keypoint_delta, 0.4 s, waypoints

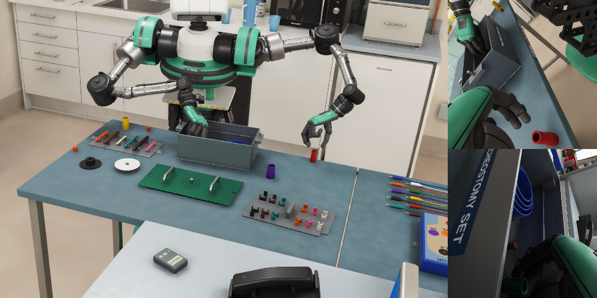R -63 855 1727, -26 88 -39, 80 -3 -60, 15, tips 14 32 125, 24 61 126, 6 62 125, -10 42 56, -22 42 51. L 383 826 1732, -4 98 -21, 98 0 -19, 35, tips 15 -22 124, 24 -72 126, 6 -72 125, -10 -40 66, -22 -39 60. Base. Camera 1750, 3 45 89, 100 -6 0

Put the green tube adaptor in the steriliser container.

R500500500494501504506500496t500496500i500505500m500504500r500500500l500500500 L500500500496500501504500499t500501500i499500500m500501500r500500500l500500500
